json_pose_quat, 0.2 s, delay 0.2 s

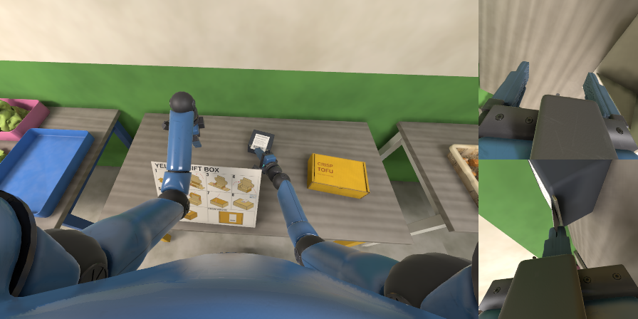R 649 -58 871, 86 43 -26, -33 8 -94, 0. L 610 217 1023, 22 2 -98, -96 -20 -21, 85. Base. Camera 100 4 1668, 53 3 -85, 6 -100 0
{"right": {"position": [0.649, -0.058, 0.871], "rotation": [0.549, -0.624, 0.490, -0.261], "gripper": 0.000}, "left": {"position": [0.610, 0.217, 1.023], "rotation": [0.075, -0.772, 0.627, -0.079], "gripper": 0.085}, "base": [0.000, 0.000, 0.000]}

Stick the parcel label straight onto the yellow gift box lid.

{"right": {"position": [0.645, -0.056, 0.902], "rotation": [0.548, -0.625, 0.491, -0.261]}, "left": {"position": [0.633, 0.187, 1.008], "rotation": [0.048, -0.874, 0.478, -0.074], "gripper": 0.045}}
